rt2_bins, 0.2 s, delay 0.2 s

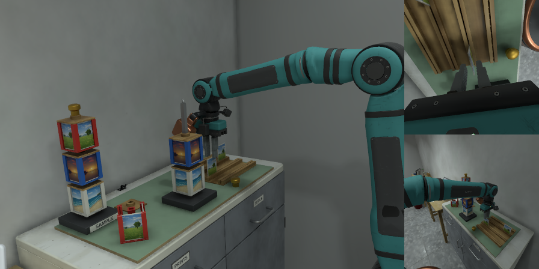R 620 -252 103, 0 0 -100, -92 38 0, 20. Camera 311 1012 520, 25 -93 -26, -97 -24 -6

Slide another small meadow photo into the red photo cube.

0 128 128 128 128 128 128 208
